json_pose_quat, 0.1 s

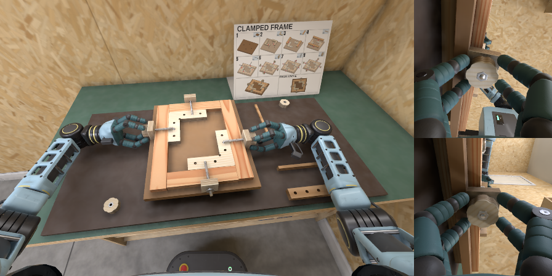R 473 -154 82, -12 99 0, -4 -1 100, 33, tips 19 -24 131, 19 25 131, -19 25 131, -19 -25 131. L 505 214 84, 11 -99 0, 19 2 98, 33, tips 19 25 131, 19 -24 131, -19 -24 131, -19 24 131. Base. Head 0 52. Camera 129 0 528, 61 0 -79, 0 -100 0
{"right": {"position": [0.473, -0.154, 0.082], "rotation": [0.028, 0.059, -0.704, -0.707], "gripper": 0.033, "thumb": [0.019, -0.024, 0.131], "index": [0.019, 0.025, 0.131], "middle": [-0.019, 0.025, 0.131], "ring": [-0.019, -0.025, 0.131]}, "left": {"position": [0.505, 0.214, 0.084], "rotation": [0.706, 0.700, 0.105, -0.031], "gripper": 0.033, "thumb": [0.019, 0.025, 0.131], "index": [0.019, -0.024, 0.131], "middle": [-0.019, -0.024, 0.131], "ring": [-0.019, 0.024, 0.131]}, "base": [0.000, 0.000, 0.000], "head": [-0.001, 0.907]}

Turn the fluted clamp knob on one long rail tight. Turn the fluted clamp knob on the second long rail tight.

{"right": {"position": [0.473, -0.154, 0.083], "rotation": [-0.108, 0.193, -0.681, -0.698], "gripper": 0.026, "thumb": [0.019, -0.022, 0.131], "index": [0.019, 0.023, 0.130], "middle": [-0.019, 0.022, 0.130], "ring": [-0.019, -0.023, 0.130]}, "left": {"position": [0.506, 0.215, 0.083], "rotation": [0.685, 0.663, 0.249, -0.172], "gripper": 0.016, "thumb": [0.019, 0.014, 0.131], "index": [0.019, -0.014, 0.131], "middle": [-0.019, -0.014, 0.131], "ring": [-0.019, 0.018, 0.131]}, "head": [0.001, 0.908]}
